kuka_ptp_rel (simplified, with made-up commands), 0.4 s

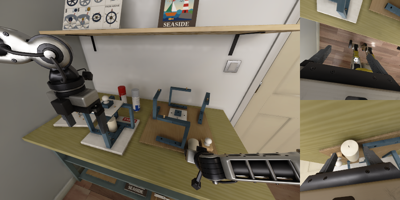R joints 80 35 -118 116 -157 72 109, 456 -136 875, 64 -5 -77, 8 100 0, 82. L joints -9 127 24 130 -54 76 -134, 305 264 1133, 0 0 -100, 0 -100 0, 110. Torso joints 468. Base. Head 13 31. Camera 128 20 1364, 83 19 -52, 23 -97 0

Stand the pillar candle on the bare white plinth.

R: PTP_REL {A1 -2.54, A2 -1.66, A3 0.11, A4 -6.80, A5 -1.16, A6 -4.33, A7 -0.95}
